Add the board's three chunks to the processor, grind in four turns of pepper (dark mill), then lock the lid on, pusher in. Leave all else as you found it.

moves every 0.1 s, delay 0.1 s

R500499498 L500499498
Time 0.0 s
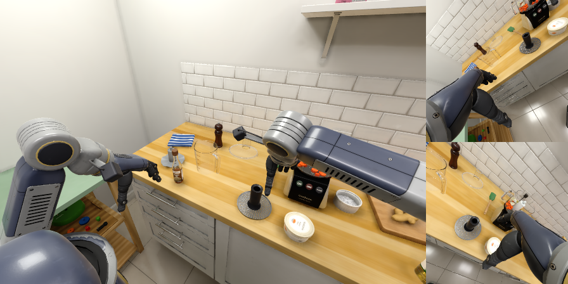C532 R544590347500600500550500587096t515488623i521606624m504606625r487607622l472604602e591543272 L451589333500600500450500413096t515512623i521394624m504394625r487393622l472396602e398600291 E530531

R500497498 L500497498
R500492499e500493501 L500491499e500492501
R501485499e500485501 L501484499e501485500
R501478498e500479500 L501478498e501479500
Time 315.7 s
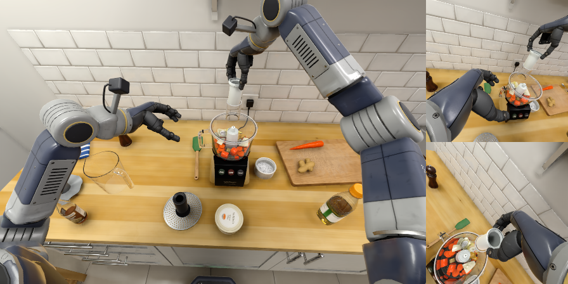C546 R524568381497600497464501593049t516514625i524576625m506578626r490543556l478542551e582555309 L478583343574567510514500401075t515498625i524408625m506408626r490460566l479461560e399604275 E502546

hold
hold
hold
hold
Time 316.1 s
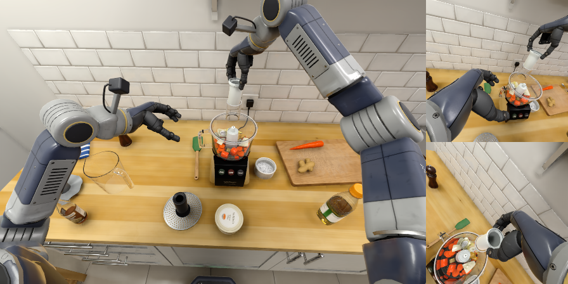C546 R524568381497600497464501593049t516514625i524576625m506578626r490543556l478542551e582555309 L478583343574567510514500401075t515498625i524408625m506408626r490460566l479461560e399604275 E502546

hold
hold
hold
hold
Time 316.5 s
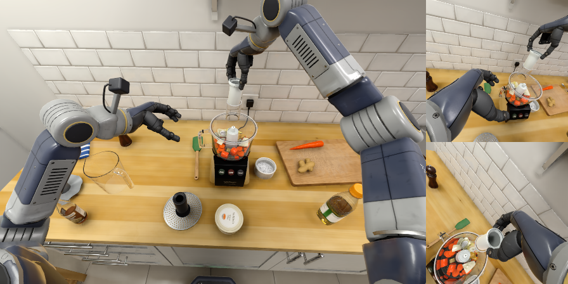C546 R524568381497600497464501593049t516514625i524576625m506578626r490543556l478542551e582555309 L478583343574567510514500401075t515498625i524408625m506408626r490460566l479461560e399604275 E502546

hold
hold
hold
hold
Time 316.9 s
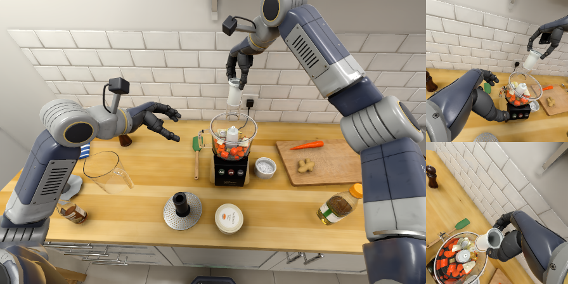C546 R524568381497600497464501593049t516514625i524576625m506578626r490543556l478542551e582555309 L478583343574567510514500401075t515498625i524408625m506408626r490460566l479461560e399604275 E502546

hold
hold
hold
hold
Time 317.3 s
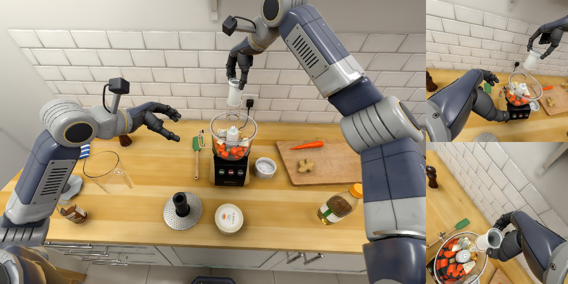C546 R524568381497600497464501593049t516514625i524576625m506578626r490543556l478542551e582555309 L478583343574567510514500401075t515498625i524408625m506408626r490460566l479461560e399604275 E502546

hold
hold
hold
Rt499515498
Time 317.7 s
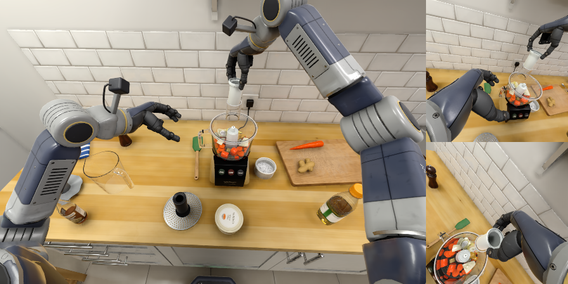C546 R524568381497600497464501593049t516514625i524576625m506578626r490543556l478542551e582555309 L478583343574567510514500401075t515498625i524408625m506408626r490460566l479461560e399604275 E502546

hold
hold
hold
hold
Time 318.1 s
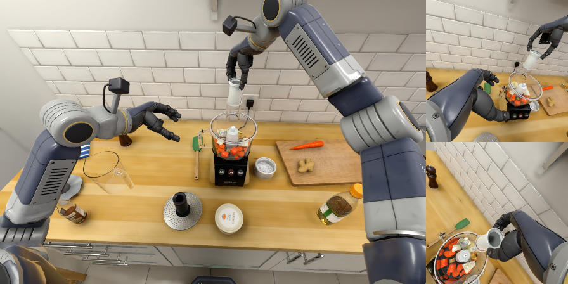C546 R524568381497600497464501593049t515514625i524576625m506578626r490543556l478542551e582555309 L478583343574567510514500401075t515498625i524408625m506408626r490460566l479461560e399604275 E502546

hold
hold
hold
hold
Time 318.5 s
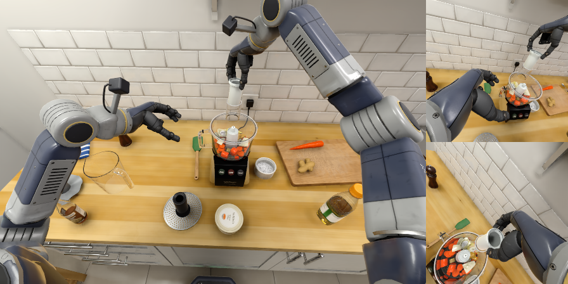C546 R524568381497600497464501593049t515514625i524576625m506578626r490543556l478542551e582555309 L478583343574567510514500401075t515498625i524408625m506408626r490460566l479461560e399604275 E502546

hold
hold
hold
hold
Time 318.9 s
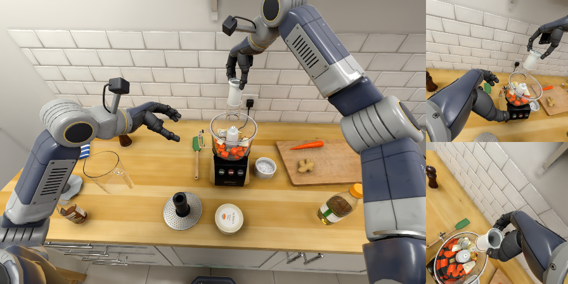C546 R524568381497600497464501593049t515514625i524576625m506578626r490543556l478542551e582555309 L478583343574567510514500401075t515498625i524408625m506408626r490460566l479461560e399604275 E502546

hold
Rt501515498
hold
hold
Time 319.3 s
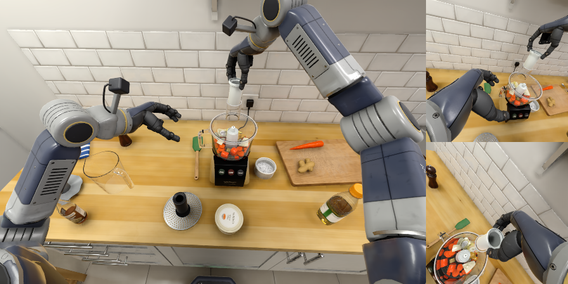C546 R524568381497600497464501593049t515514625i524576625m506578626r490543556l478542551e582555309 L478583343574567510514500401075t515498625i524408625m506408626r490460566l479461560e399604275 E502546

hold
hold
hold
hold
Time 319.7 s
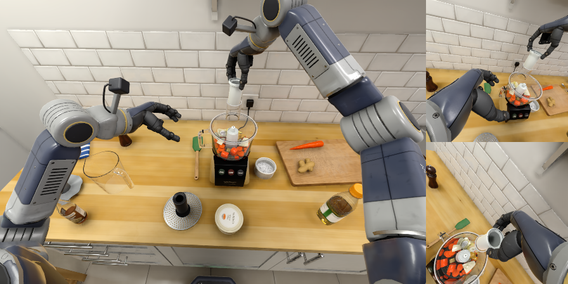C546 R524568381497600497464501593049t515514625i524576625m506578626r490543556l478542551e582555309 L478583343574567510514500401075t515498625i524408625m506408626r490460566l479461560e399604275 E502546

hold
hold
hold
hold
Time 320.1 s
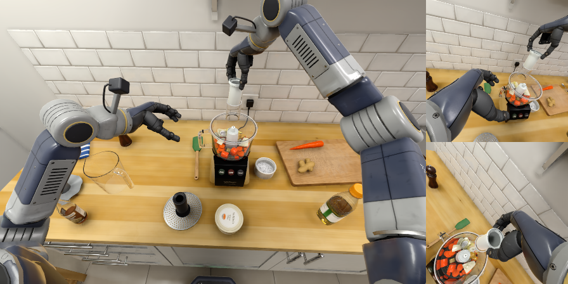C546 R524568381497600497464501593049t515514625i524576625m506578626r490543556l478542551e582555309 L478583343574567510514500401075t515498625i524408625m506408626r490460566l479461560e399604275 E502546

hold
hold
hold
Rt502515498
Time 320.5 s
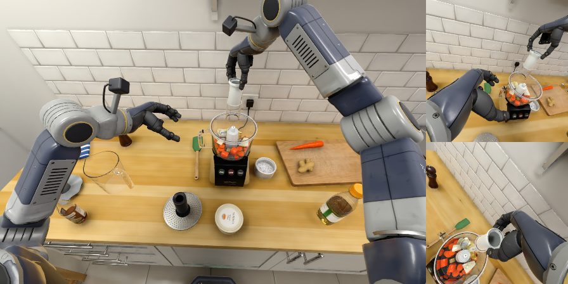C546 R524568381497600497464501593049t515514625i524576625m506578626r490543556l478542551e582555309 L478583343574567510514500401075t515498625i524408625m506408626r490460566l479461560e399604275 E502546

hold
hold
R500499497501500499500
R499500496503500497500
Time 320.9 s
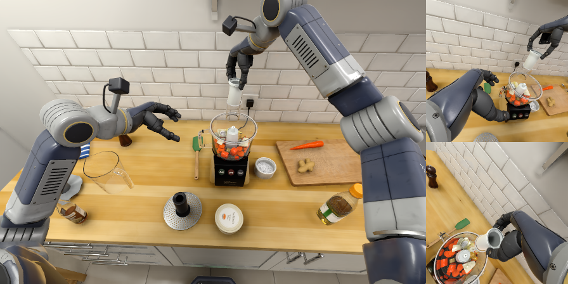C546 R524568381497600497464501593049t516514625i524576625m506578626r490543556l478542551e582555309 L478583343574567510514500401075t515498625i524408625m506408626r490460566l479461560e399604275 E502546

R498500496503500496500
R498500496503500496500
R497501496503500497500
R498501497502500498500
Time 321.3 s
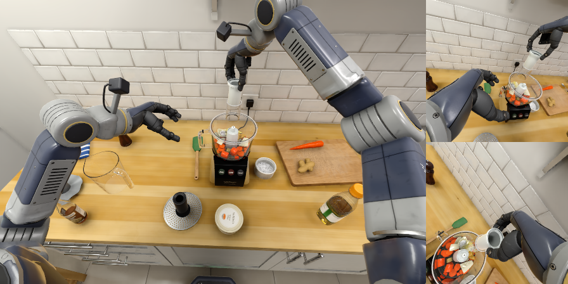C546 R523568380502600502463499593049t516514625i524576625m506578626r490543556l478542551e582555309 L478583343574567510514500401075t515498625i524408625m506408626r490460566l479461560e399604275 E502546

R500501498
R501502498
R501502498
R501502498
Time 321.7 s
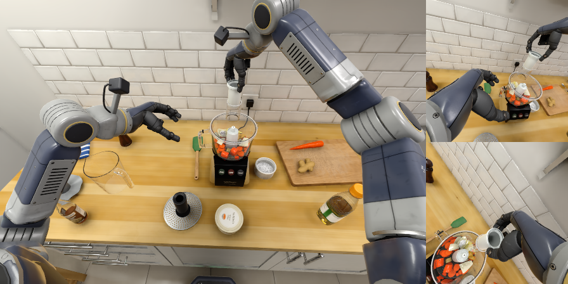C546 R522569380504600503464499593049t516514625i524576625m506578626r490543556l478542551e583556309 L478583343574567510514500401075t515498625i524408625m506408626r490460566l479461560e399604275 E502546

R500502498
R500503499t499515498
R500504499
R501505498
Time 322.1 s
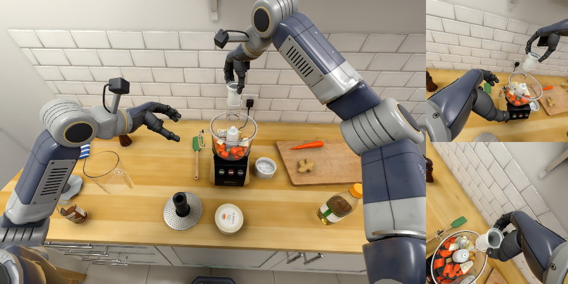C546 R522571380504600503464499593049t516514625i524576625m506578626r490543556l478542551e583557309 L478583343574567510514500401075t515498625i524408625m506408626r490460566l479461560e399604275 E502546

R501505498
R501505499
R501505499
R501505498
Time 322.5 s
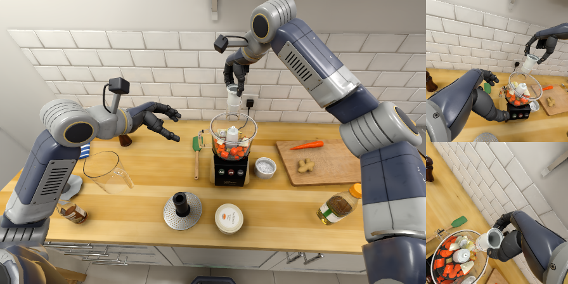C546 R522573380504600503463499593049t515514625i524576625m506578626r490543556l478542551e583558309 L478583343574567510514500401075t515498625i524408625m506408626r490460566l479461560e399604275 E502546

R501504498
R501504499
R501505499
R501505498
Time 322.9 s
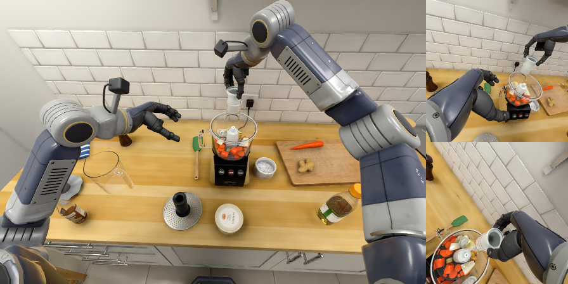C546 R522576380504600503463499593049t515514625i524576625m506578626r490543556l478542551e584560309 L478583343574567510514500401075t515498625i524408625m506408626r490460566l479461560e399604275 E502546

R500505498
R500504499
R501504499
R501505498
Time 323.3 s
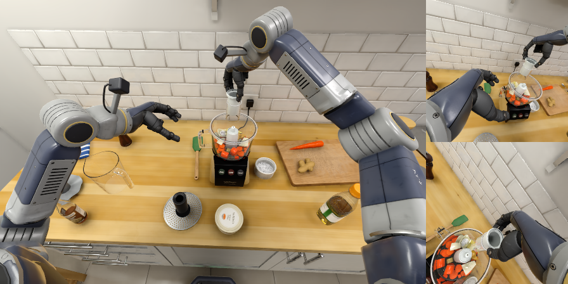C546 R522578380504600503463499593049t515514625i524576625m506578626r490543556l478542551e584562309 L478583343574567510514500401075t515498625i524408625m506408626r490460566l479461560e399604275 E502546

R501505498
R500505499
R500505499
R501504498
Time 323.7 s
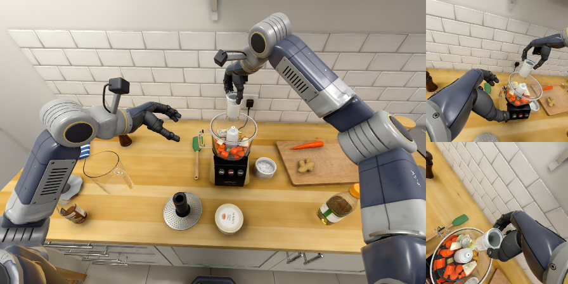C546 R522581380503600503464499593049t515514625i524576625m506578626r490543556l478542551e585563309 L478583343574567510514500401075t515498625i524408625m506408626r490460566l479461560e399604275 E502546

R501504498
R501505499
hold
hold
